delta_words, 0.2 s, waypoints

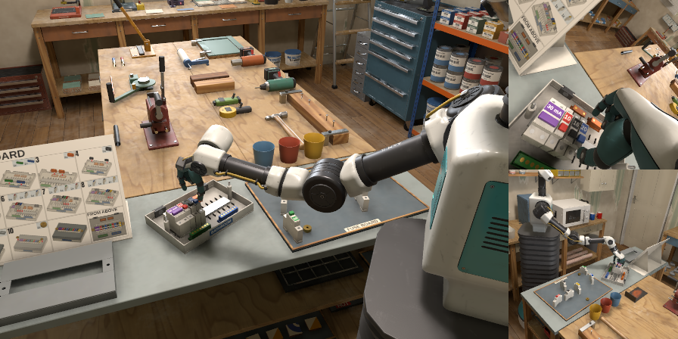R -186 706 1005, 0 100 0, -72 0 69, 37, tips 15 11 124, 15 82 125, 6 43 74, -10 41 65, -21 39 58. Base. Camera 812, 0 53 85, 100 1 0

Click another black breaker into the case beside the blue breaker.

R down 1 open 1t500500500i500501500m499500500r500499501l500500501 B500500500
